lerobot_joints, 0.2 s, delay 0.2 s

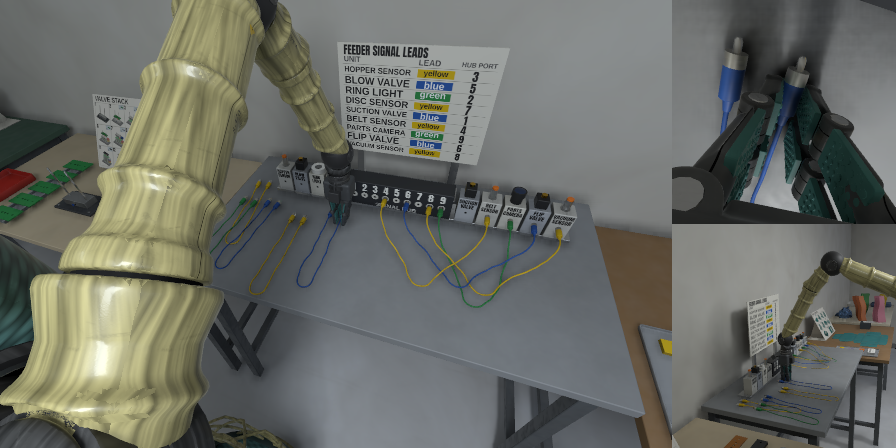R joints 119 -14 -3 90 19 -30 -7, 796 -107 19, 0 0 -100, 1 -100 0, 13. Torso joints 753. Base. Camera 114 -407 722, 64 30 -70, 37 -93 -7
{"j1.pos": 118.8, "j2.pos": -14.4, "j3.pos": -2.8, "j4.pos": 89.9, "j5.pos": 19.5, "j6.pos": -29.9, "j7.pos": -6.5, "grip.pos": 12, "t1.pos": 752.5, "forward.pos": 0.0, "left.pos": 0.0, "turn_left.pos": 0.0}

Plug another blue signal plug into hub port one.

{"j1.pos": 119.9, "j2.pos": -14.2, "j3.pos": -2.8, "j4.pos": 90.3, "j5.pos": 19.3, "j6.pos": -30.7, "j7.pos": -6.6, "grip.pos": 0, "t1.pos": 752.6, "forward.pos": 0.0, "left.pos": 0.0, "turn_left.pos": 0.0}
